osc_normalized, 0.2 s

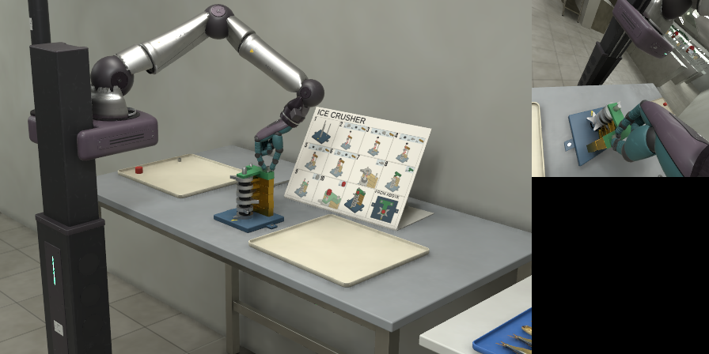R 373 -285 165, 0 0 -100, -61 79 0, 1, tips 16 36 124, 17 58 125, 7 45 63, -10 43 56, -22 42 51. Base. Camera -1142 -1862 813, 66 69 -30, 72 -69 0

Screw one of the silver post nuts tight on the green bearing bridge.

[0.003, 0.002, 0.004, 0.001, 0.001, 0.044, 1.00, -0.017, -0.083, 0.029, -0.010, 0.076, 0.028, 0.000, 0.000, 0.000, 0.000, 0.000, 0.000, 0.000, 0.000, 0.000, 0.000, 0.000, 0.000]
